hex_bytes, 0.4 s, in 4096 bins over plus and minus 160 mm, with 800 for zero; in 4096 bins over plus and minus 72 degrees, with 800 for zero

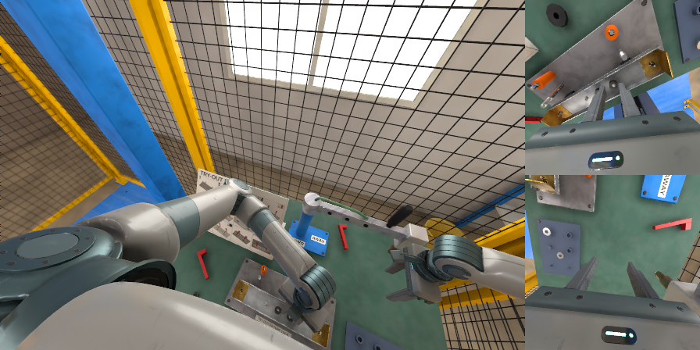R 415 656 127, -1 100 0, 40 0 92, 72. L 88 730 52, -14 98 -14, 69 0 -72, 32. Base. Camera 1667, 0 73 68, 100 0 0

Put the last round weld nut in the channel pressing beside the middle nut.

8048017FF8008008007088313E46357FF8447FFC07800800800
